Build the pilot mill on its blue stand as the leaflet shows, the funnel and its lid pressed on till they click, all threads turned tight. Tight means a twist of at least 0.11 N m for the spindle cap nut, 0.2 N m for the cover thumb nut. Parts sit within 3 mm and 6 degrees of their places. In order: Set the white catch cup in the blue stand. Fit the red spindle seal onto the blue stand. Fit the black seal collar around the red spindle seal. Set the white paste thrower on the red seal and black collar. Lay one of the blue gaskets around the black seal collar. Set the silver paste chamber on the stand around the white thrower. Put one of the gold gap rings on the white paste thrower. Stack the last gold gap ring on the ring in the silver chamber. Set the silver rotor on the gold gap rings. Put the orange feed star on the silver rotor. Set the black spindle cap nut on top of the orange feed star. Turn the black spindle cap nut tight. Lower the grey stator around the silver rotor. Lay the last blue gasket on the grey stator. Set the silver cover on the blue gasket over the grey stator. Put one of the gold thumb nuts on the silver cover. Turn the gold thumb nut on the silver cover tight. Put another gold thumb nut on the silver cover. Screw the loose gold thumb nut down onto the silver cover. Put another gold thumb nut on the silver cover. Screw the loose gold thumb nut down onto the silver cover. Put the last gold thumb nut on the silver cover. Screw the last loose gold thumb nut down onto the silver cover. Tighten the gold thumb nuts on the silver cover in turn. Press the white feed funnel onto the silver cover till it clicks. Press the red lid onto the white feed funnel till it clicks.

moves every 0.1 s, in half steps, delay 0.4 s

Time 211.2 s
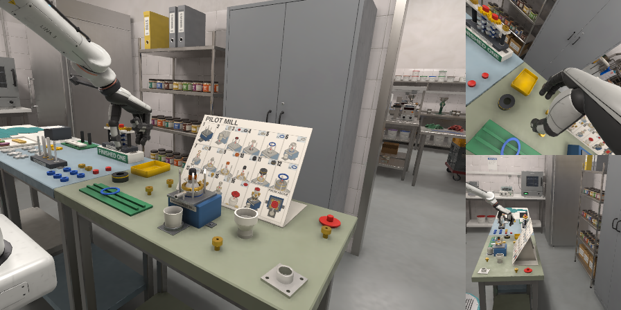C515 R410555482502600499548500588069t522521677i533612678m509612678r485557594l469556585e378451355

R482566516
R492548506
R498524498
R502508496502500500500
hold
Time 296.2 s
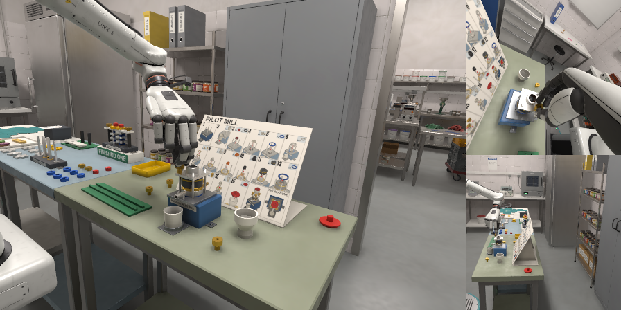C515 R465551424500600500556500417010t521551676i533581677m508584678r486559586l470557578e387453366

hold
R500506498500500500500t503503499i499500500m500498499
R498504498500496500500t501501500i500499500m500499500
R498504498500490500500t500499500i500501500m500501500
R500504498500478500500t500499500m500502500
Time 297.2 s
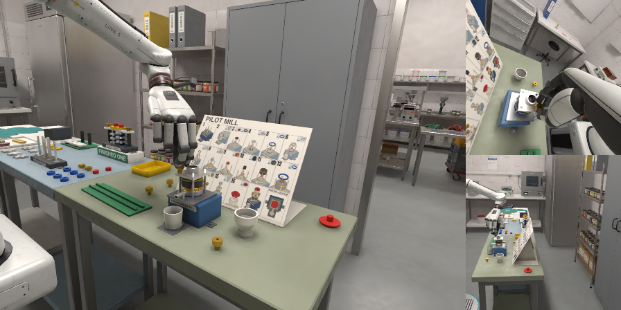C515 R465551424499600499556500417013t520550676i533583677m508585677r486559586l470557578e389453369

R498498498502424498500
R498498498502426498500
R498498498502428498500
R498500496502434498500t500501500
R498498496502442500500
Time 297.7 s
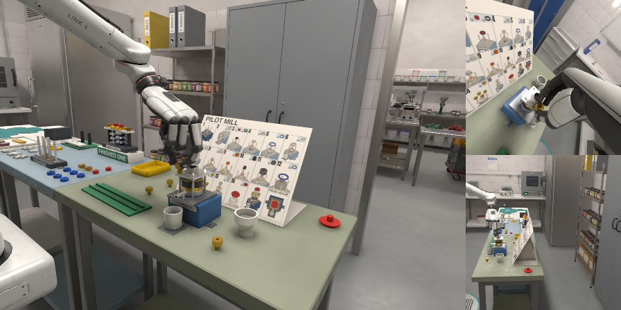C515 R465552424499600498595501468019t520546676i533586677m508587677r486559586l470557578e378451354

R500498498502452500500
R502498500504458498500
R500498498502460500500i500498500
R500498498502462500500i500499500
R502498498502462500500
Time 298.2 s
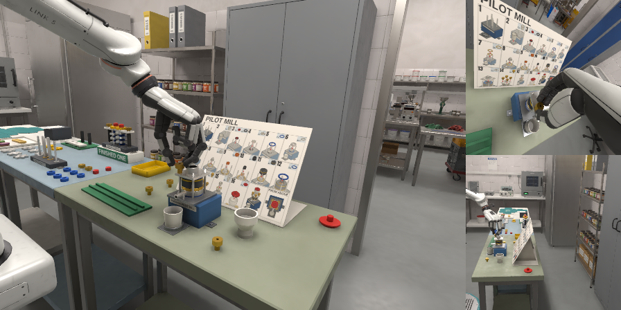C515 R464552424499600498596501529019t520547676i533587678m508588677r486559586l470557578e367452342

R502498498502464500500
R502498498502464500500
R500500498502462500500
R500500500502462500500i500499499
R502498500502462500500
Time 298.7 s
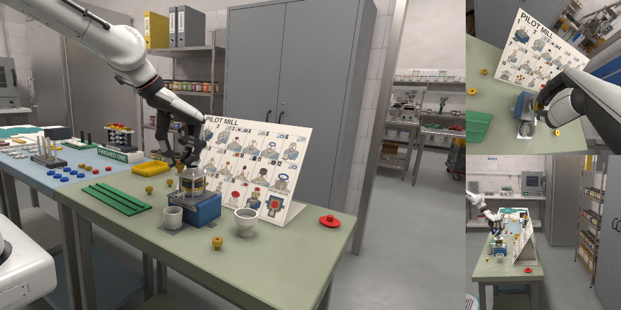C515 R465552424500600499578501562018t520547676i533586678m508588677r486559586l470557578e364453342

R502498500502460500500
R502500500502452502500
R502500500502448502500
R502500498500442502500
R502500498500432500500
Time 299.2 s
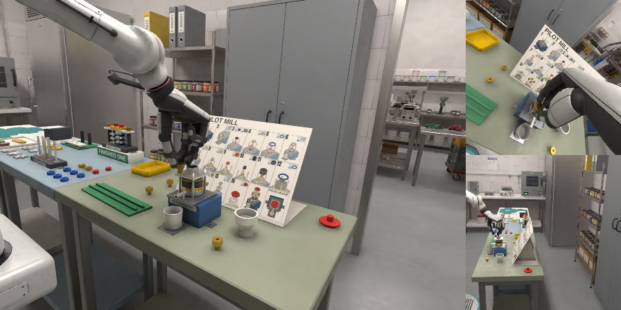C515 R465552424501600500551500586018t520547676i533585677m508588677r486559586l470557578e366452346

R502500500500428502500t500501499
R502500500500424502500
R502500500500430502500t501499500i500500501m500497500r500498507l500498506
R500502498500442504500t501497501i500499501m500496500
R500502500498456504500i500498501
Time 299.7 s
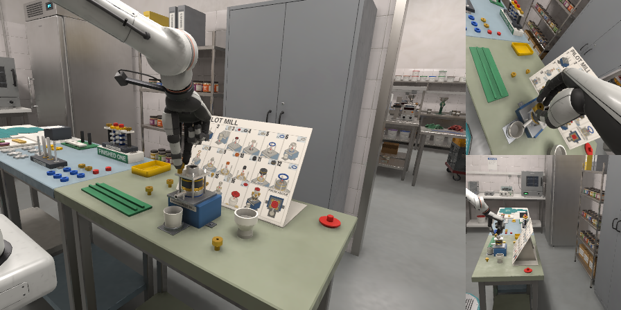C515 R465551424501600501497500600018t521547676i533585677m508588677r486559586l470557578e379451353

R500504500498472502500i500499500m501496500
Rt500504499m500500499
R498502498500506502500t501510498i499497499m500498499r500501497l501501497
R498500496500526502500t501515496i499494498m500496498r500500496l501501496
R498500498500548500500m500495498r500500496
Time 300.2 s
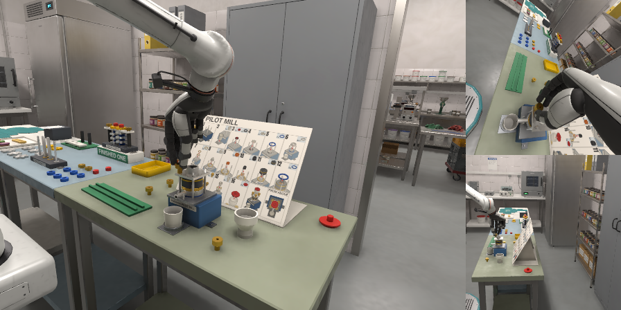C515 R465551424500600501446499584018t521545676i534585678m508584677r486557593l469555584e397454361

R498500500500562500500i499493498m500493498r500500496l501501496
R496500498500566500500t504512497r500500496
R498500500500566498500r500501496l501501497
R498500498500568498500t506512497m499493497r500501496l500501497
R496502498500566498500
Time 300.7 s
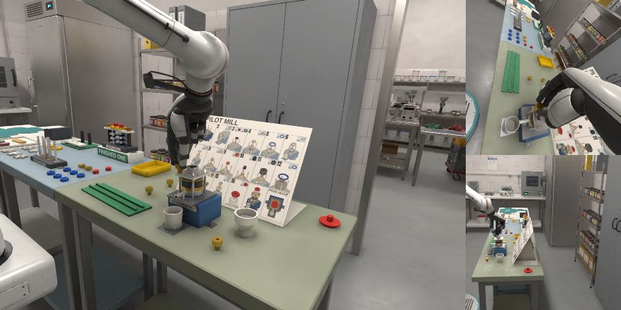C515 R465552424499600501466499594014t519548676i534584677m509583677r486557589l470556580e394453359

R496502500500560496500t506508498i499497499m499496498r499501496l500501497
R496502500500556496500t506502500i499499500m500498500r499502498l500500499
R496502500500550498500t507503500m500499500r499501501l500500501
R498504500500544498500m500498499r500500503l501499503
R498504500500540498500t503503499r500500503l501499503
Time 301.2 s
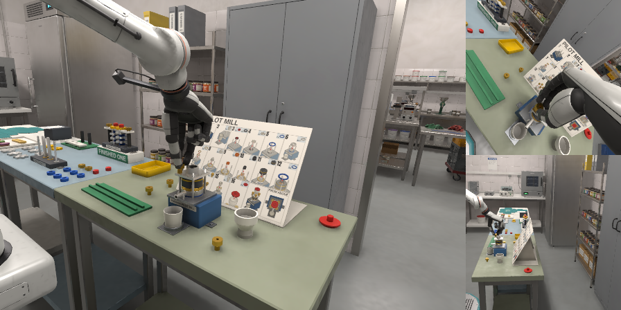C515 R465552424499600500528500596012t518549676i534583677m509582677r486558583l470558575e376451352

R498504498500540498500r500500502
R498504500500538498500t501503499r500500502
R498504500498536500500l501500501
R498504500498534500500
R498504500498536500500
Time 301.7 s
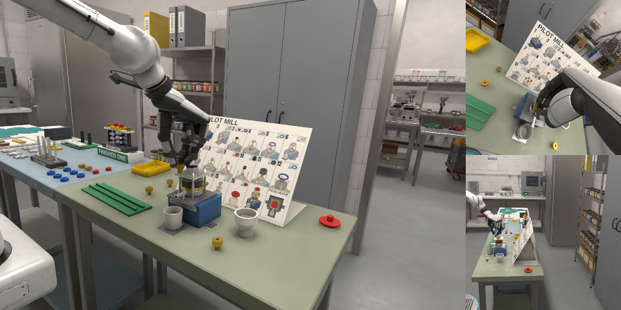C515 R465552424499600500566500575013t523548676i533583678m508583677r486559585l470557577e365452345

R498504498498538500500
R498504498498538498500
R498504500498540498500
R500504500500548500500
R500504498500556500500
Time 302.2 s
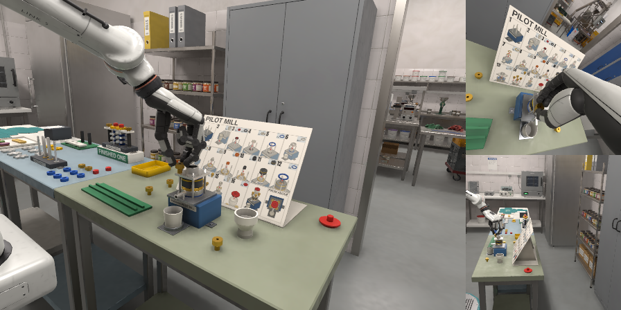C515 R465552424499600500588501548014t522548676i533583678m508584677r486559587l470557578e364453342

R500504498498562500500
R500504500498566500500
R500504502498566502500
R500504502498568502500
R500504502496568502500t500503499
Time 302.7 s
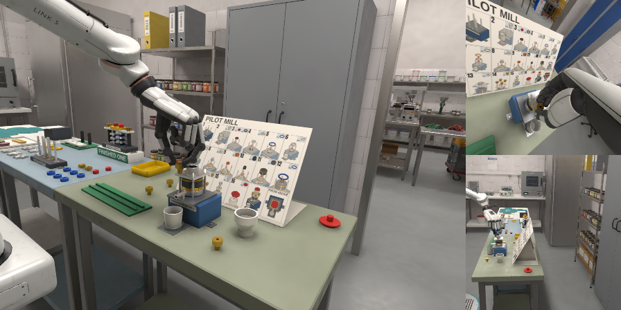C515 R465552424500600501600500504014t522548676i533584678m508583677r486559587l470557578e368452342

R500504500496566502500
R500504500498566502500
R498504500498566500500
R498504502498554502500
R500504502500540502500
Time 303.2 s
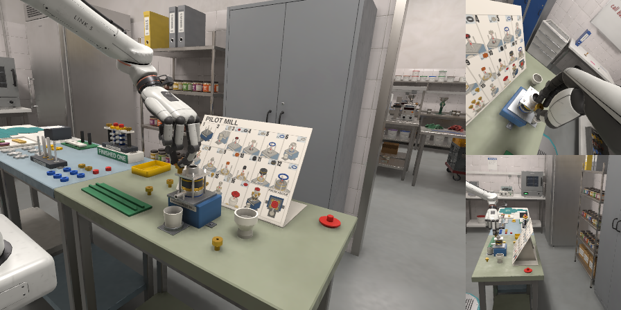C515 R465552424500600500583500444014t521548676i533583678m508583677r486559587l470557578e380451356

R498504500500522502500
hold
R498504500
hold
hold
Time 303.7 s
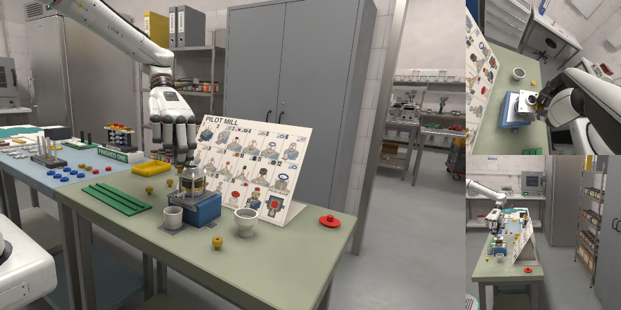C515 R465551424500600499547500412013t521548676i533583678m508584677r486559587l470557578e390454371

R498502500500496500500t501501500m500497499
R498502500500490500500t500501500i500499500m500499500
R498502500500480500500t500499500i500501500m500501500
R498502498500466500500t500498500i500502500m500502500
R498500498500448500500
R498500498502432500500
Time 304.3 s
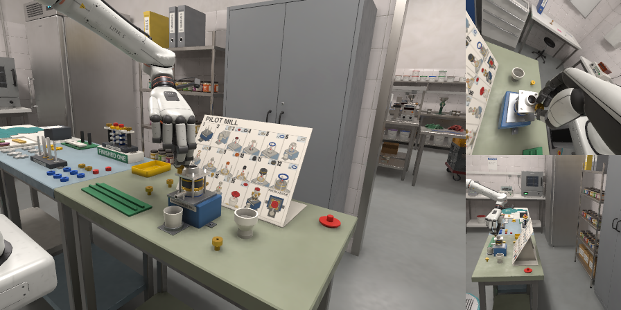C515 R465551424499600499548499412014t521548676i533583678m508584677r486559587l470557578e391454371

R496498498502426500500
R496498498502424500500
R498500498502424498500
R498500496502426498500t500502500
R498500498502428500500
